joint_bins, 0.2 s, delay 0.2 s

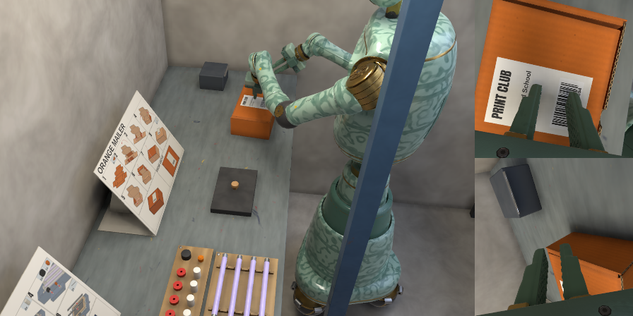R joints -2 20 -1 125 41 -78 117, 470 -274 952, 76 12 -64, -64 -9 -77, 15. L joints 50 -8 -54 68 70 -99 4, 478 -115 911, 9 -33 -94, -99 -16 -3, 28. Torso joints 397. Base. Camera -17 1361 1968, 28 -69 -67, -93 -38 1

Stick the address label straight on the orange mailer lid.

128 128 128 127 128 129 127 35 128 127 128 125 127 131 125 65 128 128 128 128
